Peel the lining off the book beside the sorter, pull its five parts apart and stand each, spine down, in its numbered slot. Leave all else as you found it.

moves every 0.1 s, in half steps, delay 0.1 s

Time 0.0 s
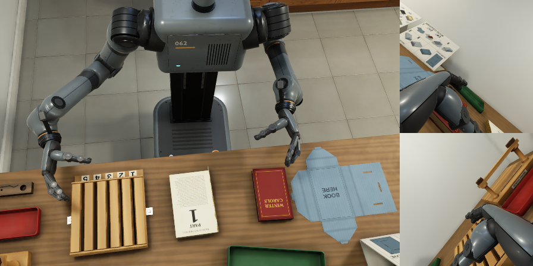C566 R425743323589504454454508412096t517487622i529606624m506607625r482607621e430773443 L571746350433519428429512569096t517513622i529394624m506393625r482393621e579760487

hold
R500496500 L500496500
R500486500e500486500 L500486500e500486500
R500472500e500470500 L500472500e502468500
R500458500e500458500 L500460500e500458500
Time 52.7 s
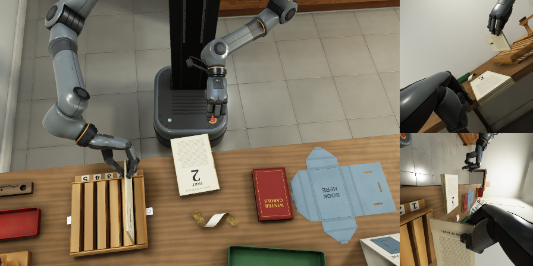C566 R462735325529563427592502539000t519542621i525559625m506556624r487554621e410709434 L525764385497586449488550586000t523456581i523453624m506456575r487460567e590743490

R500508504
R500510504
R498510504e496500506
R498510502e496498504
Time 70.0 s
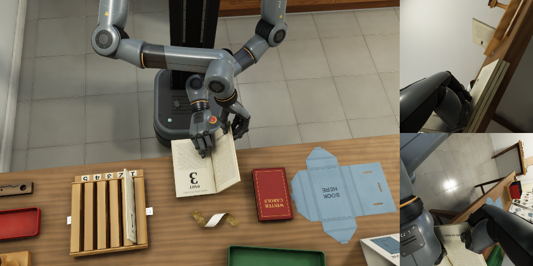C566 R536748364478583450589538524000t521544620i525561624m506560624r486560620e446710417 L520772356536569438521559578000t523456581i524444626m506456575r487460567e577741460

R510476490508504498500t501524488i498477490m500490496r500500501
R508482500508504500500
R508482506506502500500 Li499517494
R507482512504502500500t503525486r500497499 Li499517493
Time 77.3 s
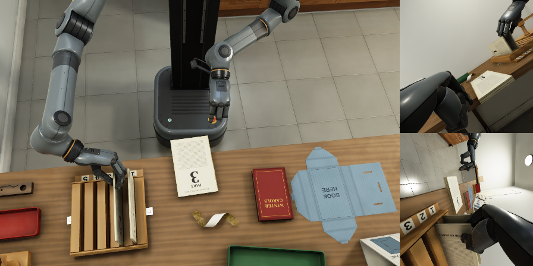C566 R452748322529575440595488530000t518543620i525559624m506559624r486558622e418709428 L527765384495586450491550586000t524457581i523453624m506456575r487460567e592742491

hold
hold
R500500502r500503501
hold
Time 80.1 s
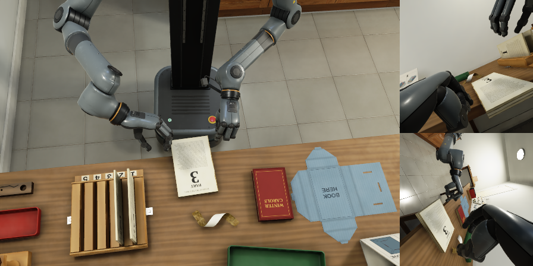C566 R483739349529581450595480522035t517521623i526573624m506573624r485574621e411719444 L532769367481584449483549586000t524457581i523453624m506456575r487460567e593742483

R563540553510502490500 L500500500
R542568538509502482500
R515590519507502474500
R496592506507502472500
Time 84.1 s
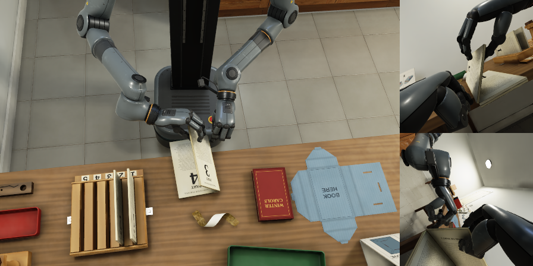C566 R511751362555572459583447518020t518531622i525567624m506569624r486566621e423733453 L529774370481584449486549586000t524456581i524453624m506456575r487460567e590743485

R516494503497498518500t500507498i500496499m500496499e491482478 L492480540501500480500e507496512
R518490505497498518500t501506498i500495499m500496499r500497500 L486480543501500476500e499500512
R518490505495500520500t501506499 L478484539501500472500e490504506
R520492503495502520500t501505499i500496500m500497500r500498500 L471488529499500470500i500501500
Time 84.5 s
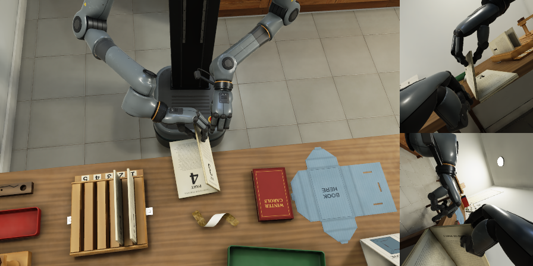C566 R514751363546578457589459522008t518539620i525562623m506565623r486563621e422730448 L528771378492586450492550586000t524456581i523453624m506456575r487460567e591742488

R522490503497500522500t500506499i500496500r500498500 L463492518500500468500
R526492503497500524500t500507498i500494499m500497500r500498500 L460496508502500468500
R528492503495500528500t500508497i499493498m500496499r500497500 L462500498502500468500
R532494506495500530500t501510496i499491497m500496499r500496499 L466498490502500468500
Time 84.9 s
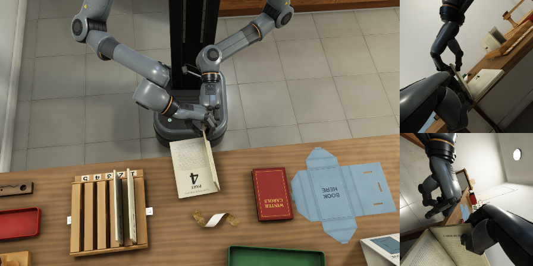C566 R518749363532583455594475522003t518542620i525560624m506562623r486561621e423728443 L521769382512586450504550587000t524456581i523453624m506456575r487460567e585744485

R534494506494500532500t501511496i499491497m500496499 L471498485501500472500
R538496506494500534500t501512495i499490497r500496499 L481498479501500476500
R538498506494500536500t502514494m500496499r500497499 L491500472501500480500
R540500508494500536500t502515494i499489496 L502500456495502486500
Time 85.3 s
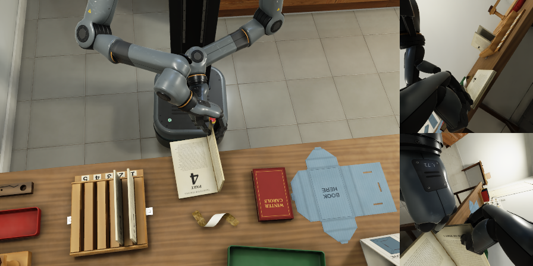C566 R524749364512587451597499523001t518542621i525559623m506560623r486559621e429724435 L515768379530582451514547587000t524456581i523453624m506456575r487460567e576745478

R540502508492500536500t502517493i499488496m500496499r500497499 L507502442489504489500e506492454
R536504508492500532500t502518492i499487495m500495498 L511506436486506493500
R530504505495500528500t502519492i499486495m500494498 L513508435486508495500
R522504505497500522500t502520491i499485494 L511510434488506497500
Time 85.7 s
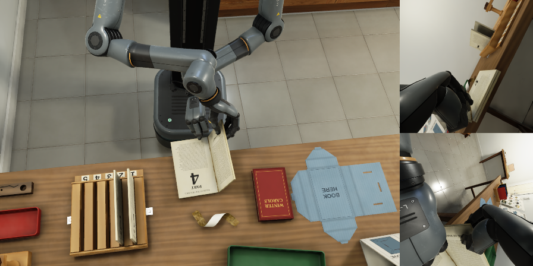C566 R531749365490584447594525522001t518542621i525559624m506559624r486559621e439720426 L517769368536575445520551583000t524456581i523453624m506456575r487460567e576744469

R516502505497500516500t502521490i499484494m500494498r500497499 L511512440492504500500
Rt503522489i499483493m500493497 L506516464
Rt503523489r500497499 L503520488
R500498500t503524488i499482492m500492497 L502520502
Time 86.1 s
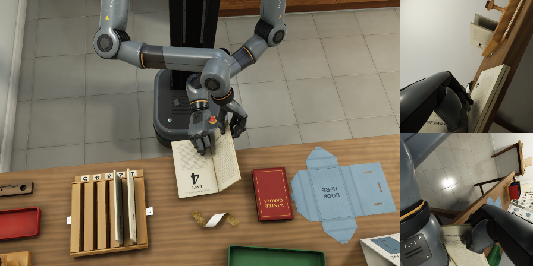C566 R535750366480581445590537522000t518542621i525559624m506559624r486558621e445718422 L519772355535571440524556580000t524456581i523453624m506456575r487460567e576742461

Rt503525487r500497499 L504524506
R502498498t504526486i498481492 L504530506i500501500
R502498494500500500500t504528485i498480491m500491496 L504534504
R504496490 L504536500
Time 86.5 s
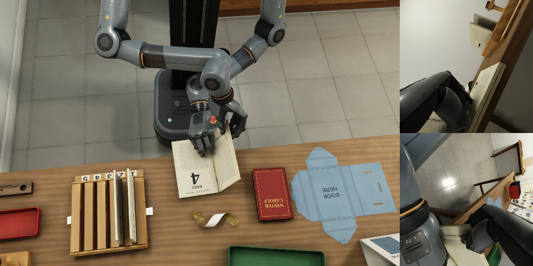C566 R534750366480581445590537522000t518542621i525559624m506558624r486558621e445717422 L519773356535570438524557578000t524456581i524450625m506456575r487460567e577742462

R505494486 L504536498
R507492482
R507488480
R509486480502500500500t504529484i498479490r500497499 Li499509497
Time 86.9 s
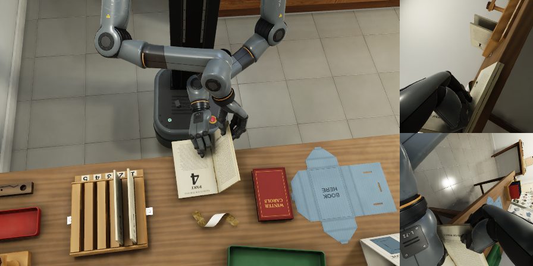C566 R535750365479581446590538522000t518542621i525559624m506558624r486558621e447717421 L520773357535570437523558578000t524456580i524445626m506456575r487460567e577742462

R509484482504502500500 Li499511496
R511484483506504498500 Li499514496
R511480485506504498500 Li499516495
R510476490508504500500 Li498518494
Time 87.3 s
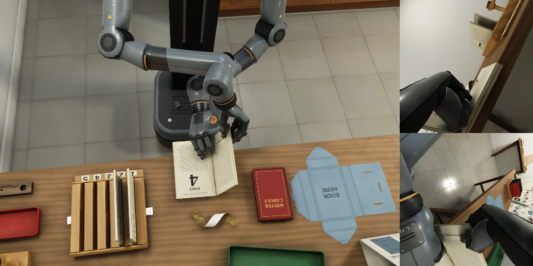C566 R535750362478583449590538522000t519543621i525559624m506558624r487557621e449715420 L520774356535570437523559578000t524456580i525441627m506456575r487460567e577742462

R508484502512502501500 Li498519493
R508482506508502500500 Li498519493
R509480510506502500500 Li498520493
R507480512506502500500 Li498519492
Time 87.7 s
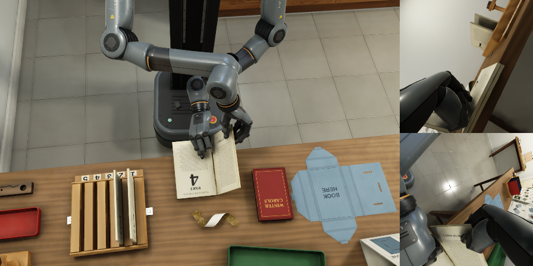C566 R537746361476585454590537521000t518542621i525559624m506559624r486558621e452713418 L519773356535569437523559577000t524456580i524445626m506456575r487460567e577742462

R502488506504502500500 Li498521492
R500494502 Li498522491
R500496500 Li498523491
Li498523490
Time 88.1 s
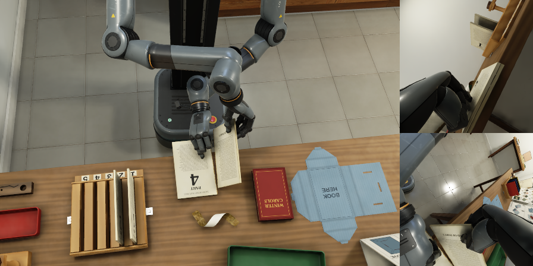C566 R538743364475587457591537522000t518543621i525559624m506559624r486558621e453712417 L520773356535569437523559577000t524456580i524445626m506456575r487460567e577742461

Li498524489
R500502496 Li498526488
hold
Li498526487
Li498527487
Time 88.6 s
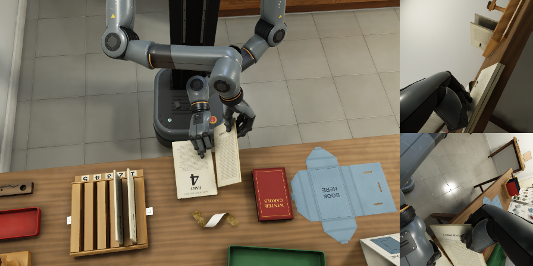C566 R538742365475587457591537521000t518543621i525559624m506559624r486558621e453712417 L519773356534569437523559577000t524456580i524448625m506456575r487460567e577742461

R500502494 Li498527486
R500504492 Li498528485
hold
Ri498478490m500490495r500498500 Li498529484
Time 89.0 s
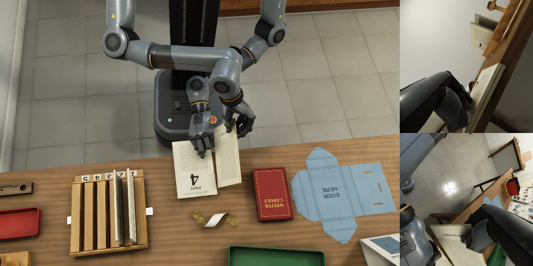C566 R538743364475587457591537521000t518543621i525559624m506559624r486558621e453712417 L519773355534569437523559577000t524456580i524449625m506456575r487460567e577742461

Li498530484
Li498531483
R494492498498500498500r500496499 L502526508
R484468501494498490500 L500504508
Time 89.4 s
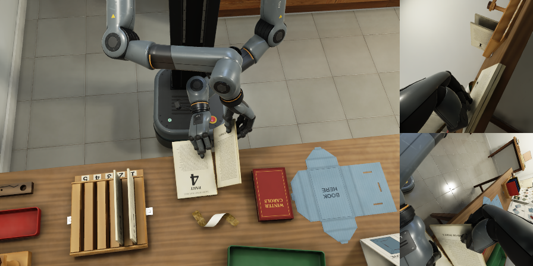C566 R538743364475587457591536521000t518542621i525559624m506559624r486559622e453712417 L519773355534569437523559577000t524456580i524450625m506456575r487460567e577742461

R472444505491494482500 L499486514510500498500
R458424508485492475500 L499478528510498504500i498526483e509504518
R448414507483492471500 L498474542508498510500t500498499i499516490
R440418505481492469500 L497482556507498514500i500499501
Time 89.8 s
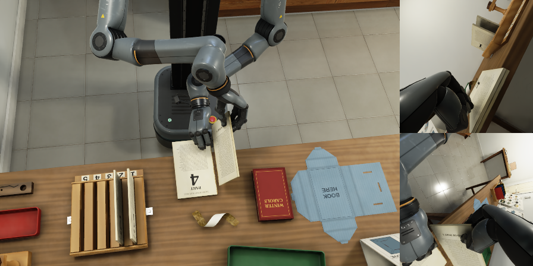C566 R532730365490585449594524523000t518542621i525559624m506558624r486558622e444714419 L519770359533574441521555581000t523459581i523464618m506456575r487460567e577743463

R436432497483492471500 L499488560509496516500i501494503
R429446485485492475500e438514539 L499490562511496517500i501493503
R420460466489494479500e446510535 L501492558509496516500i500496502
R410478450493496488500e453500528 L505494554507496520500t500498499
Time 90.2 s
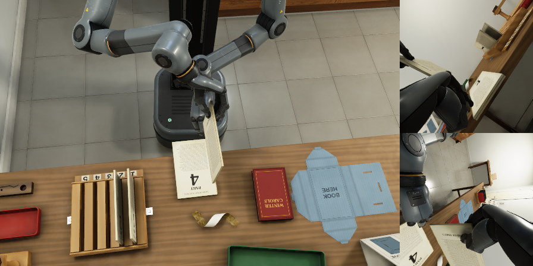C566 R518716362511579439596507527000t518543621i525559624m506558624r487557622e429716426 L518767372525581447513551585000t523457581i523456622m506456575r487460567e579744473

R413490444496498494500 L510496545507498520500i500499500
R430496453498500496500 L515498527505498518500i500499501
R448496463498500498500 L519502511501500518500
R454496468498500498500 L522502507499500518500i500501500
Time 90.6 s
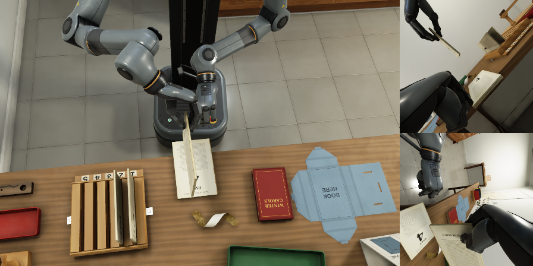C566 R501713352516576438596502528000t518542621i525559624m506558624r487557622e421716431 L520766380513586451504549587000t523456580i523453624m506456575r487460567e583745482

R454498468498500498500 L522500507499500518500i500501500
R452498468496500498500 L520502507499500518500
R452496468496500498500 L520500507499500518500
R452496468498500496500 L520502507499500518500
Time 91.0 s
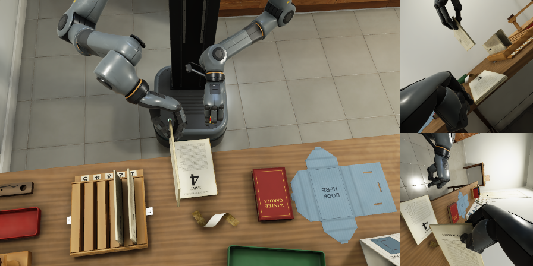C566 R491712345518575436596501528000t518543621i525559624m506558624r487557622e418714432 L524767382502587450498550587000t523456580i524453624m506456575r487460567e588743487

R452496468498500496500 L518502505499500516500
R452496468 Le514494505
R452496468498500498500 L504500500
R452496468496500498500
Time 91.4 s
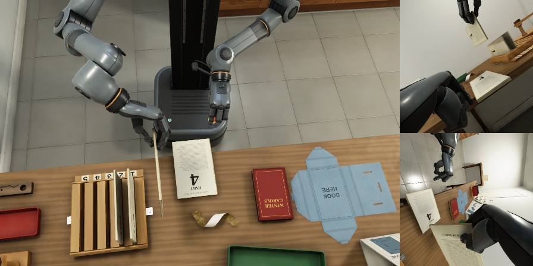C566 R481712337520574436596499529000t518542621i525559624m506558624r487557622e416712431 L527767382494586450493550586000t523456580i524453624m506456575r487460567e592742491

R444496463496498496500
R424494452496498496500
R406498447498500496500
R396504451498500498500
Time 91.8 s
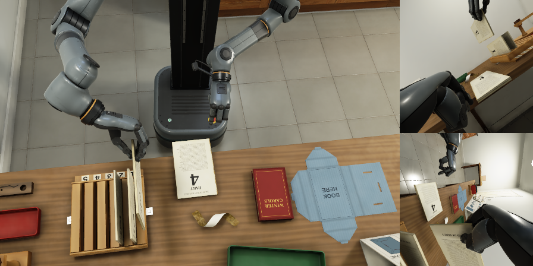C566 R467711328523572435595497530000t518543621i525559624m506558624r487557622e415708430 L527767382494586450493550586000t523456580i524453624m506456575r487460567e592742491

R398514461
R411530472
R433552481498500500500
R466584492496500500500t504529483i498477489m500491496r500499500
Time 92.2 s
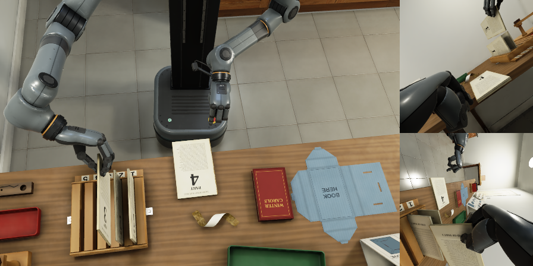C566 R447716320524571434595496530000t518542621i525559624m506558624r487557622e414703427 L527767382494586450494550586000t523456580i524453624m506456575r487460567e592742491

R490600502492502500500
R500594506486502499500
R500564508486500499500r500497499
R500530506492500500500
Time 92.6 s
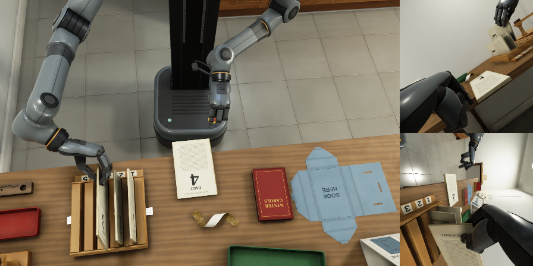C566 R444735320524567430595497530000t518543621i525559624m506558625r486558622e415710431 L527767382494586450494550586000t523456580i524453624m506456575r487460567e592742491

hold
hold
hold
hold
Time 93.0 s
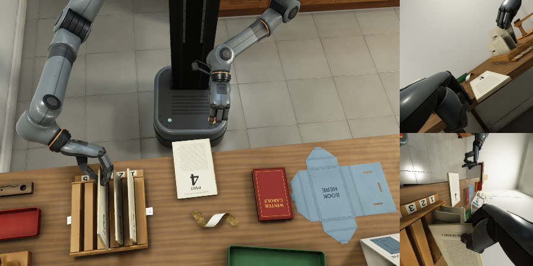C566 R444737321524565428595497530000t518543621i525559624m506558625r486558622e415712432 L527767382494586450494550586000t523456580i524453624m506456575r487460567e592742491

R500498502
R502496504
hold
hold
hold
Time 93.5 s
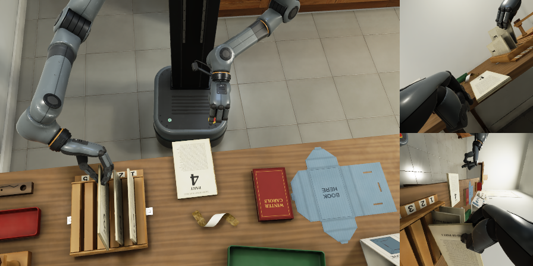C566 R444737321524565428595497530000t518543621i525559624m506558625r486558622e415712433 L527767382494586450494550586000t523456580i524453624m506456575r487460567e592742491

R498500502504502500500
R496502502516504499500
R494504502520506499500
R498506502514504501500
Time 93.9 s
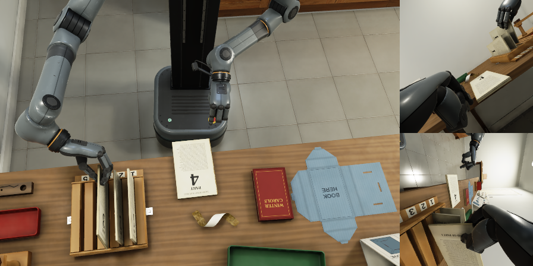C566 R443737321523570433596495528000t518543621i525559624m506558625r486558622e415711432 L527767382494586450494550586000t523456580i524453624m506456575r487460567e592742491

R500510502
R500510502
R500512504
R500512504
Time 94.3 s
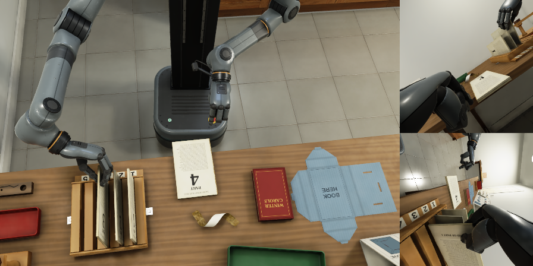C566 R443740322522573436596494527000t518543621i525559624m506558625r486558622e416710430 L527767382494586450494550586000t523456580i524453624m506456575r487460567e592742491

R500510502500500498500
R498508502
R498510502
R498510502
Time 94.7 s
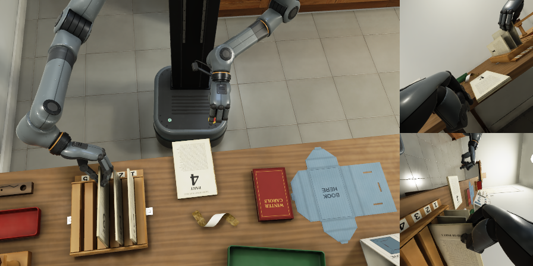C566 R443742322523573436596493527000t518543621i525559624m506558625r486558622e416711431 L527767382494586450494550586000t523456580i524453624m506456575r487460567e592742491

R500510502500500498500
R500510502
R500510500502500500500
R500510496504500500500
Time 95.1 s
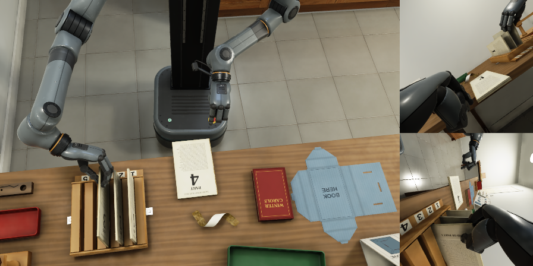C566 R443745323523573436596492526000t518543621i525559624m506558625r486558622e416712431 L527767382494586450494550586000t523456580i524453624m506456575r487460567e592742491

R500510496504500498500
R500510496504500498500
R498508496504500500500
R498508494506500500500
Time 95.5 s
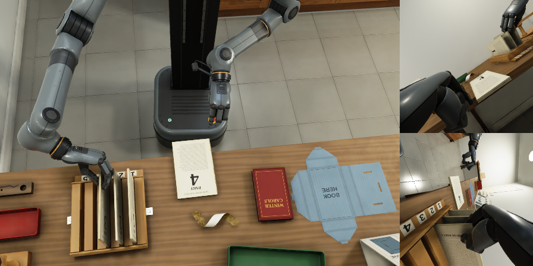C566 R443747322524576439596491526000t518543621i525559624m506558625r486558622e418711429 L527767382494586450494550586000t523456580i524453624m506456575r487460567e592742491

R500508496506500500500
R500510496504500500500
R500510496502502500500
R500510500
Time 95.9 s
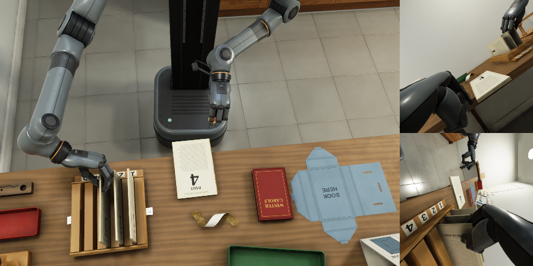C566 R443749321524578442596490526000t518543621i525559624m506558625r486558622e420709426 L527767382494586450494550586000t523456580i524453624m506456575r487460567e592742491

R498512502502500500500
R500500500500500500500
R500500500
hold
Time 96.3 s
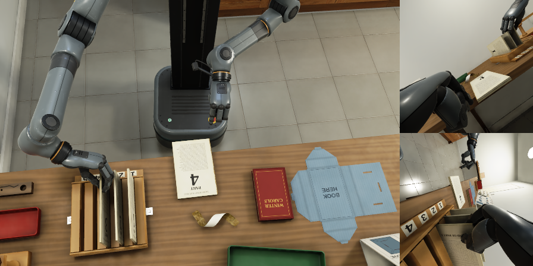C566 R443749321524578442596490525000t518543621i525559624m506558625r486558622e420708426 L527767382494586450493550586000t523456580i524453624m506456575r487460567e592742491

hold
hold
hold
R500500500
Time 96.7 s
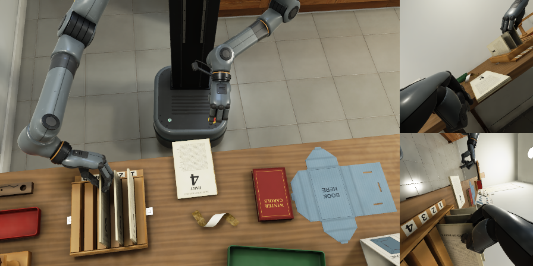C566 R443749321523578442596490525000t518543621i525559624m506558625r486558622e420709426 L527767382494586450493550586000t523456580i524453624m506456575r487460567e592742491

hold
hold
R498500502500500500500t502515493i499488495m500495497r500498500 L502502494500500502500
Rt499500500i500499500m500499500r500499500 L505504484500500504500
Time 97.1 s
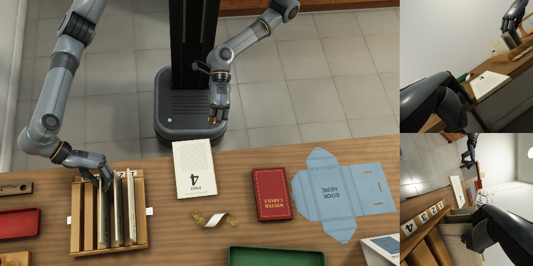C566 R443749321524578442596490525000t518543621i525559624m506558625r486558622e420709426 L527767382494586450493550586000t523456580i524453624m506456575r487460567e592742491

R498502500t500499500i500501500m500501500r500501500 L507504476500500506500
R498500498t500499500i500502500m500502500r500502500 L509506472500500508500
R498494498t500499500i500502500m500503500r500503500 L509508472500500510500
R498484500t500498500i500502500m500503500r500504500 L509508472500500510500
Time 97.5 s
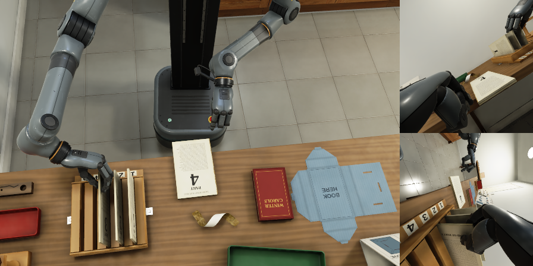C566 R442749321524578442596490525004t517540622i525561625m506560625r486559623e420708426 L528768377490586449491550586000t523456580i524453624m506456575r487460567e592742488

R500462500t500497500i500503500m500503500 L511506471500500510500
R504444504 L509506472500500510500
R525442519502500498500t500489501i501508500m500506500r499508499 L509506472500500508500
R552454539504500498500t500484502i501511500m500510500r499511499 L509506472500500508500
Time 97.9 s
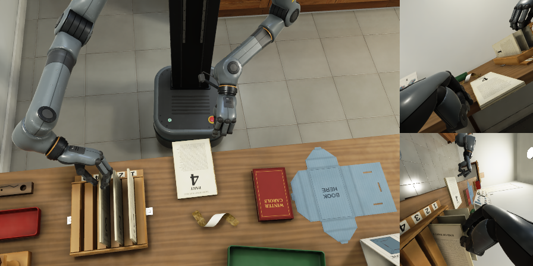C566 R443741321523578442596490525010t517537622i525564625m506564625r486563623e418707426 L530770371483585449487549586000t523456580i524453624m506456575r487460567e592742486

R575470554504502496500i501508500r499508499 L509506476500500508500
R589486560506502496500t499491501r500505499 L507504482500500506500e505498486
R593502565508502494500 L504502490
R593512565508502492500t500498500
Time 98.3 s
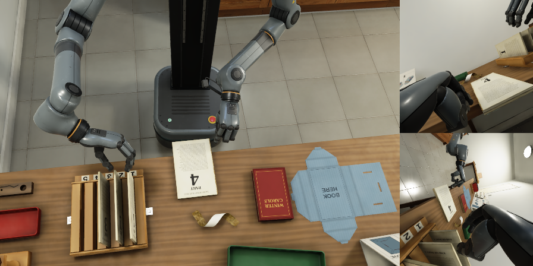C566 R459735333524580445596487523035t517522624i526573625m506573625r485573621e415715435 L531771366479584449485549586000t523456580i524453624m506456575r487460567e592742483

R591520567508502492500
R591522567508502492500t500499500
R591522567508502492500
R589522562508502492500
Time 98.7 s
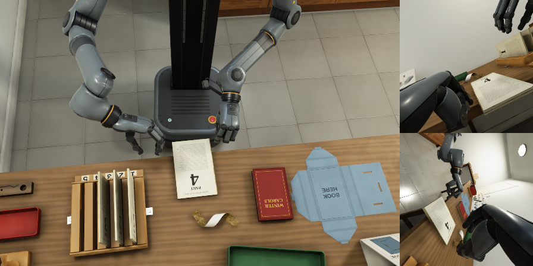C566 R479739347527582450596481520036t517521624i526573625m506573625r485573621e416723444 L532771366479584449485549586000t523456580i524453624m506456575r487460567e592742482

R581530558510502491500
R566544549509502488500
R535572530507502480500
R508594510507500474500
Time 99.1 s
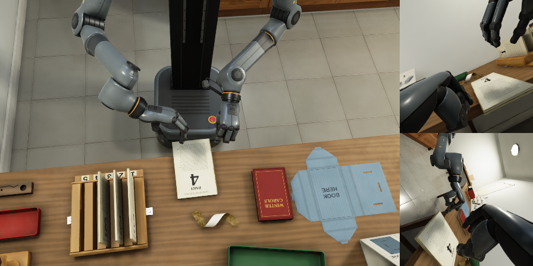C566 R495747359532583454595472517036t517521624i526573625m506573625r485573621e420731451 L532771366479584449485549586000t523456580i524453624m506456575r487460567e592742482

R494594502505500474500
R492574498503500480500
R494542500501500488500
R498514500500500496500
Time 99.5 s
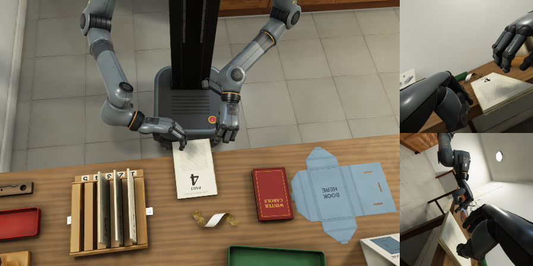C566 R494765359546578457589456515036t517521624i526573625m506573625r485573621e425736457 L531771366479584449485549586000t523456580i524453624m506456575r487460567e592742482

hold
R500498500
hold
R500502500 L500502498
